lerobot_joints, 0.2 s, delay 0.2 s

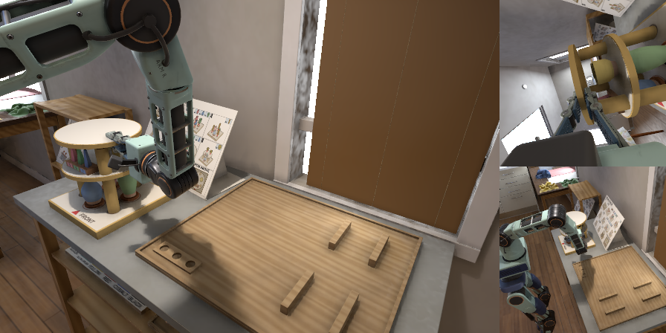R joints 30 65 22 110 -106 -75 102, 472 201 233, 11 99 3, -1 4 -100, 12. Torso joints 426. Base. Camera 52 -542 539, 73 52 -44, 59 -81 2
{"j1.pos": 30.2, "j2.pos": 64.6, "j3.pos": 21.9, "j4.pos": 110.4, "j5.pos": -106.4, "j6.pos": -74.7, "j7.pos": 102.1, "grip.pos": 9, "t1.pos": 426.3, "forward.pos": 0.0, "left.pos": 0.0, "turn_left.pos": 0.0}

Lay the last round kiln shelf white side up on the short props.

{"j1.pos": 30.6, "j2.pos": 66.4, "j3.pos": 22.2, "j4.pos": 109.4, "j5.pos": -106.8, "j6.pos": -75.5, "j7.pos": 101.5, "grip.pos": 0, "t1.pos": 426.1, "forward.pos": -0.1, "left.pos": -0.2, "turn_left.pos": 0.0}
